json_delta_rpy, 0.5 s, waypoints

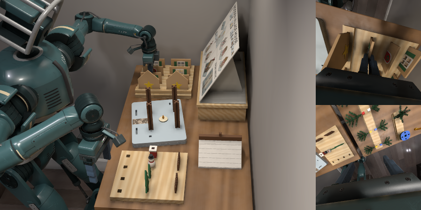R 423 -322 328, 0 0 -100, 0 -100 0, 84. L 264 533 76, 0 0 -100, -19 98 0, 5. Base. Camera 902 -1099 1202, -28 75 -60, 95 31 -6

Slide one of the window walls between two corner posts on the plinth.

{"right": {"position": {"x": -0.1, "y": -0.2, "z": 0.0}}, "left": {"position": {"x": 23.7, "y": -26.7, "z": 127.8}, "rotation": {"roll": 0.0, "pitch": 0.2, "yaw": -9.6}, "grip": 0.00}}
